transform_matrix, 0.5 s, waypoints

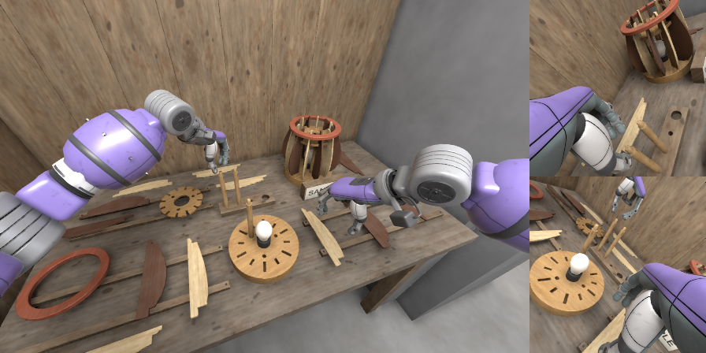R 434 -186 180, 2 2 -100, 78 62 2, 62, tips 15 8 124, 24 86 126, 6 85 125, -10 40 66. L 624 109 207, 0 0 -100, -93 38 0, 28, tips 15 -25 125, 23 -68 126, 7 -68 125, -10 -40 66. Base. Camera 147 -4 558, 77 -4 -64, -5 -100 0
right matrix: -0.625 0.781 0.016 0.434 0.781 0.624 0.017 -0.186 0.004 0.023 -1.000 0.180; gripper: 0.062; thumb: 0.015 0.008 0.124; index: 0.024 0.086 0.126; middle: 0.006 0.085 0.125; ring: -0.010 0.040 0.066
left matrix: -0.379 -0.925 0.002 0.624 -0.925 0.379 0.001 0.109 -0.001 -0.001 -1.000 0.207; gripper: 0.028; thumb: 0.015 -0.025 0.125; index: 0.023 -0.068 0.126; middle: 0.007 -0.068 0.125; ring: -0.010 -0.040 0.066
base: 0.000 0.000 0.000

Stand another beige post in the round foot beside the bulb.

right ring: -0.010 0.041 0.066
left matrix: -0.380 -0.925 0.003 0.625 -0.925 0.380 0.001 0.109 -0.002 -0.002 -1.000 0.167; gripper: 0.019; thumb: 0.015 -0.031 0.125; index: 0.023 -0.062 0.126; middle: 0.007 -0.063 0.126; ring: -0.010 -0.040 0.065
